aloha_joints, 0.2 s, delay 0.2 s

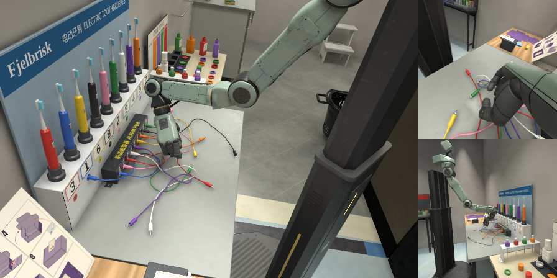R joints -28 22 59 25 -111 -104, 392 232 74, -18 -32 -93, -79 61 -6, 12, tips 22 35 128, 24 78 130, 8 53 89, -13 49 80. Torso joints 824. Base. Camera -314 815 844, 55 -58 -60, -66 -75 11
[-0.487, 0.391, 1.025, 0.429, -1.942, -1.808, 0.10, 0.022, 0.035, 0.128, 0.024, 0.078, 0.130, 0.008, 0.053, 0.089, -0.013, 0.049, 0.080, 0.824, 0.000, 0.000, 0.000]

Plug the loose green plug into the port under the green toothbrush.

[-0.687, 0.439, 0.843, 0.227, -1.969, -2.193, 0.10, 0.022, 0.035, 0.128, 0.024, 0.078, 0.130, 0.008, 0.053, 0.089, -0.013, 0.049, 0.079, 0.824, 0.000, 0.000, 0.000]
